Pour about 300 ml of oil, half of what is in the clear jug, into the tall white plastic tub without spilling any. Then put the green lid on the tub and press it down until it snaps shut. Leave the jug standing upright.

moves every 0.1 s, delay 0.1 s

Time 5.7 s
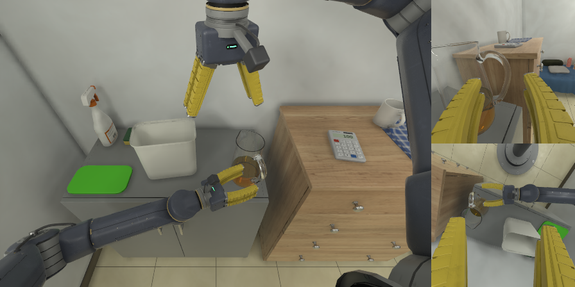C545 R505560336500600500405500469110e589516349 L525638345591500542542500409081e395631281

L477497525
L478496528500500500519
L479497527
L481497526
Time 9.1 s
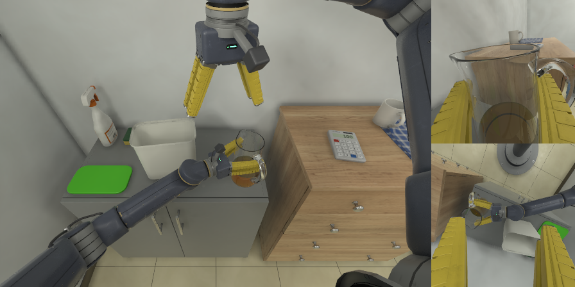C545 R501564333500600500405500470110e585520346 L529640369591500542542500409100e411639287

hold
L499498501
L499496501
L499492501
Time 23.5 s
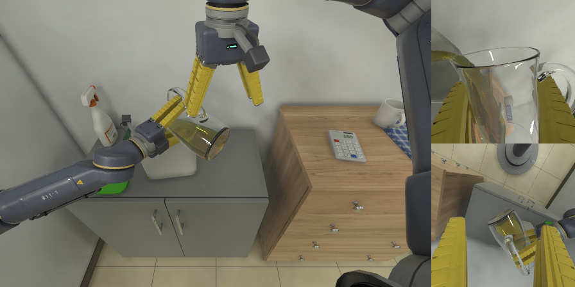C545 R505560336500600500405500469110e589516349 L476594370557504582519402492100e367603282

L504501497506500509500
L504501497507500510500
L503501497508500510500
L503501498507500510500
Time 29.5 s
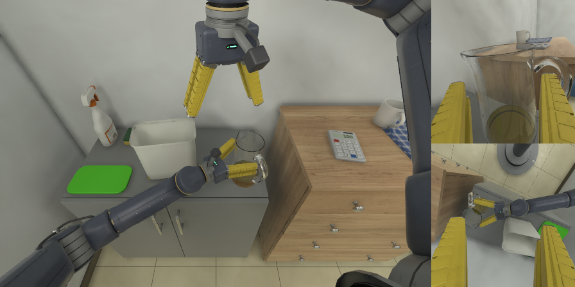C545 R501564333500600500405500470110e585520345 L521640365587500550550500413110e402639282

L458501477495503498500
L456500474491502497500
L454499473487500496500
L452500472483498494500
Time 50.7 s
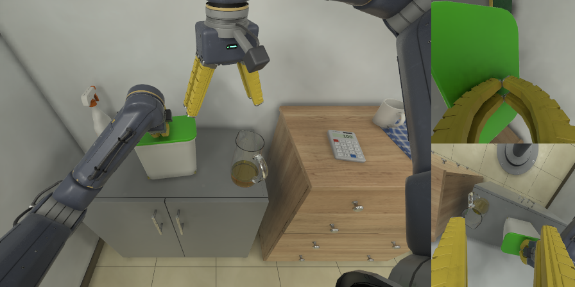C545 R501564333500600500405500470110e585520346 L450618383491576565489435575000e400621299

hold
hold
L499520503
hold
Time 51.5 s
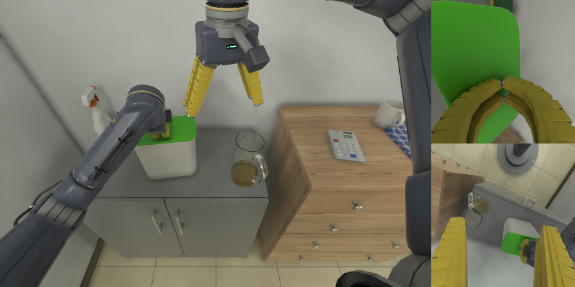C545 R501564333500600500405500470110e585520346 L450618383491576564489435575000e401621299

L500499500e503501501
L500492497
L501486493501500500508
L502483487505500501500
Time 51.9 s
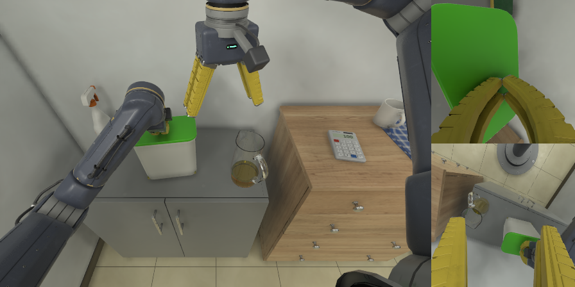C545 R505560336500600500405500469110e589516349 L453610383490576564488436576000e405616302

L503486482509500501513
L502492479513500502500
L502495479517500503518
L503497479519500503500
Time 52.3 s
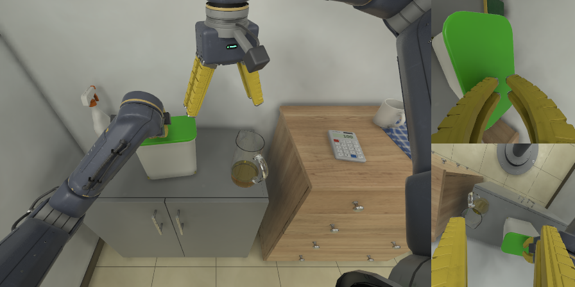C545 R505560336500600500405500469110e589516349 L454606375488564576490423563020e402621296

L503497479520500503505
L503497478519500503500
L503498478519500503509
L503498480519500503500
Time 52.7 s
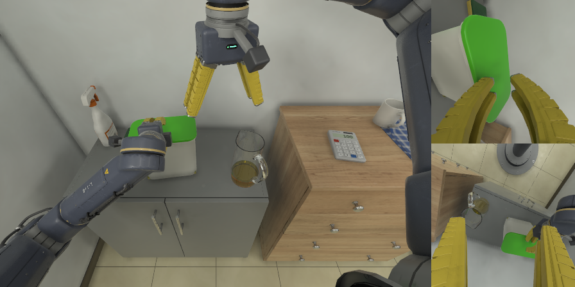C545 R505560336500600500405500469110e589516349 L456605365486537592494407536037e395626287

L502499481519500503522
L501501484518500502500
L501505488517500502526e484500486
L501509493514500502500e486499489
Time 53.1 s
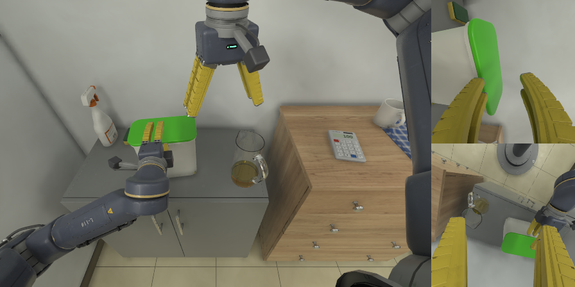C545 R501564333500600500405500470110e585520346 L453610357485512598498401512073e384632278

L500511497512500502500e489499492
L500512500509500501500
L500510502506500501500
L499507505503500501500
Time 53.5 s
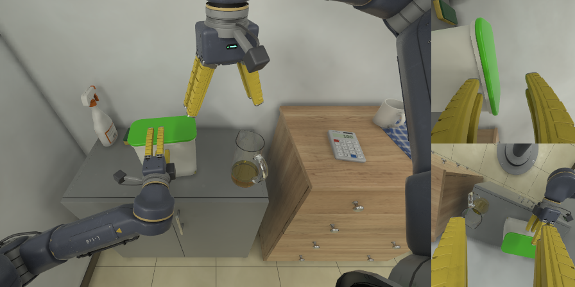C545 R505560336500600500405500469110e589516349 L457610359484501599499400501074e385628277

L498504508
L498501511
L499500512
L499500510
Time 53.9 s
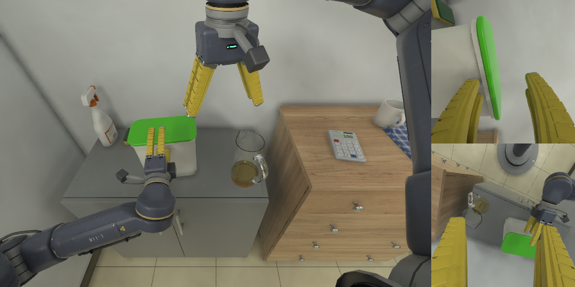C545 R505560336500600500405500469110e589516349 L456611363484500599500400500074e385627278

L499500506
L500499503
L500498501
L500496500
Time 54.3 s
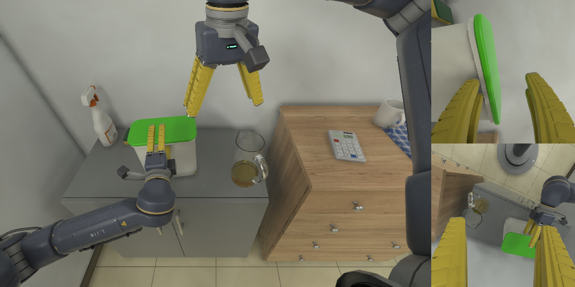C545 R505560336500600500405500469110e589516349 L456610365484500599500400500074e385626279

L500494500
L500493500e499496504
L500494500
L500495500
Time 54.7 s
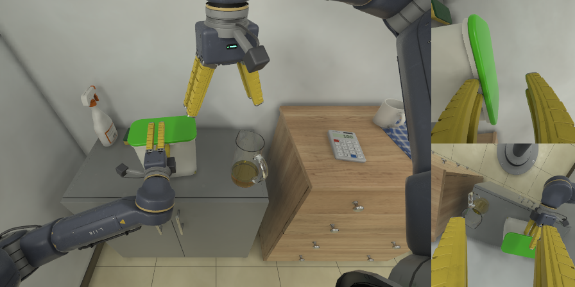C545 R505560336500600500405500469110e589516349 L456608365485500599500400500075e385625280

L500496500
hold
hold
hold
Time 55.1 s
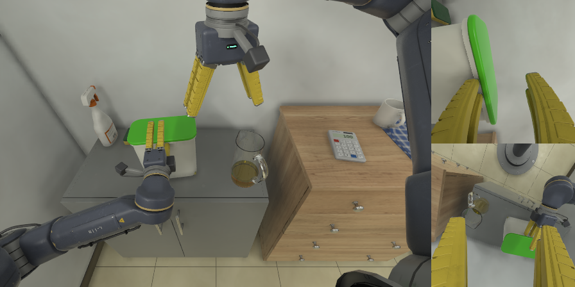C545 R505560336500600500405500469110e589516349 L456608365484500599500400500075e385625280

L500500499
L500502499
L500504500
L500506500
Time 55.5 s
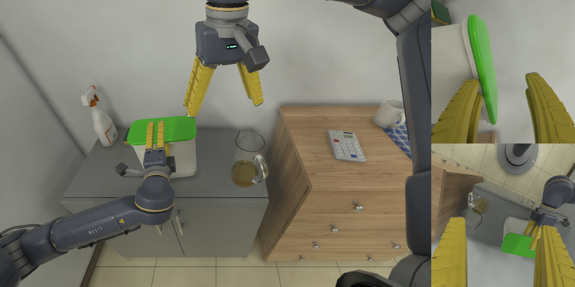C545 R505560336500600500405500469110e589516349 L456608364484500599500400500074e385625280

L500507498
L501507494500500500506
L502504488
L503500481500500500519
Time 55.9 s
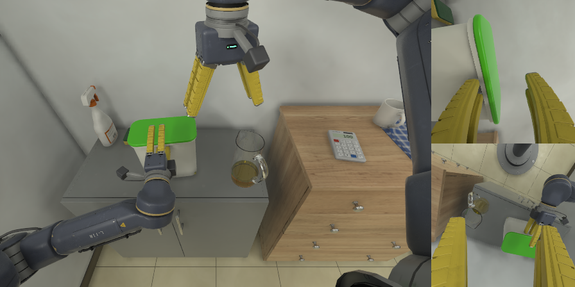C545 R505560336500600500405500469110e589516349 L456611362484500599500400500077e385627278

L503495474e501508491
L504490469500500500519e503509491
L505484465e507512491
L506481463500500500509e512515491
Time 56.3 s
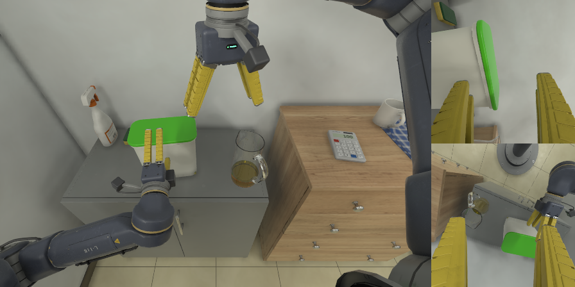C545 R505560336500600500405500469110e589516349 L458607350485501599500400501107e386631274

L506480465e514515492
L505482470e515514494
L503489481501499500500
L502495492
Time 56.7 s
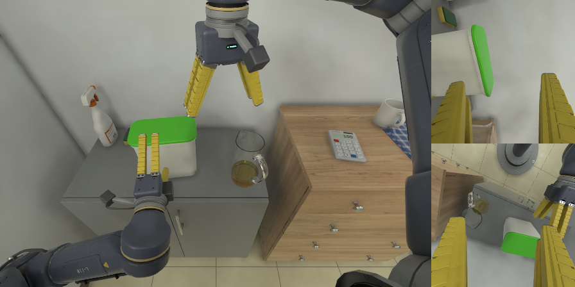C545 R505560336500600500405500469110e589516349 L460600337485501599500400501110e392637271

L501499499
hold
hold
hold
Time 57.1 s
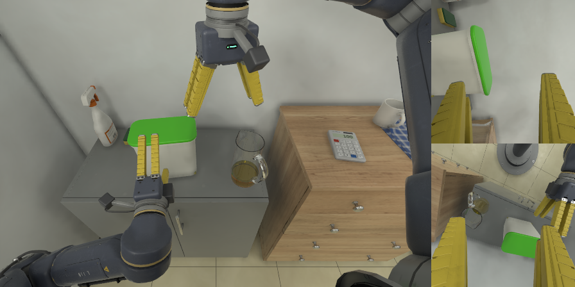C545 R505560336500600500405500469110e589516349 L460600337484500599500400500110e392637271

hold
hold
hold
hold
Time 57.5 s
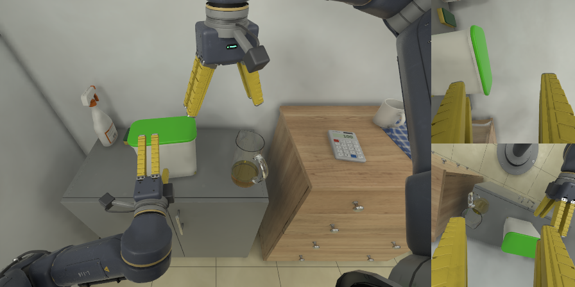C545 R505560336500600500405500469110e589516349 L460600337484500599500400500110e392637271

hold
hold
hold
hold
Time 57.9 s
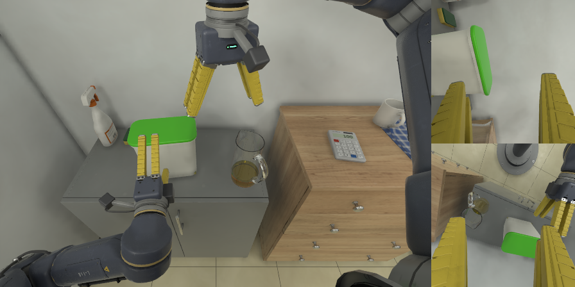C545 R505560336500600500405500469110e589516349 L460600337484500599500400500110e392637271

hold
hold
hold
hold
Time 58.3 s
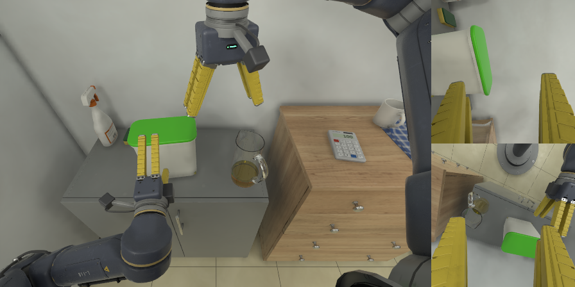C545 R505560336500600500405500469110e589516349 L460600337484500599500400500110e392637271

done
